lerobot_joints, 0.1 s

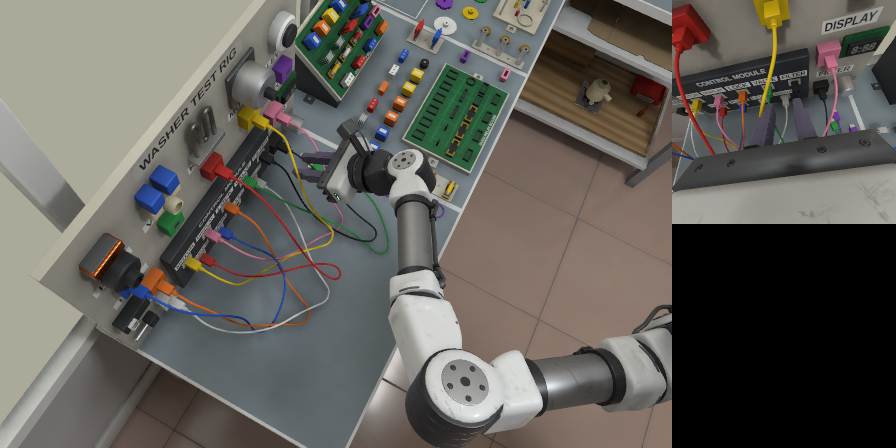R joints -60 100 106 113 -34 -63 86, 862 101 216, 78 25 -58, 31 -95 0, 26. Torso joints 684. Camera 543 465 1095, 21 -34 -92, -72 -69 9
{"j1.pos": -60.0, "j2.pos": 99.8, "j3.pos": 105.7, "j4.pos": 113.3, "j5.pos": -34.2, "j6.pos": -62.9, "j7.pos": 86.0, "grip.pos": 23, "t1.pos": 683.7}

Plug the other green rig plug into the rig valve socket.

{"j1.pos": -54.5, "j2.pos": 99.3, "j3.pos": 105.1, "j4.pos": 117.7, "j5.pos": -34.0, "j6.pos": -73.6, "j7.pos": 79.5, "grip.pos": 23, "t1.pos": 683.8}
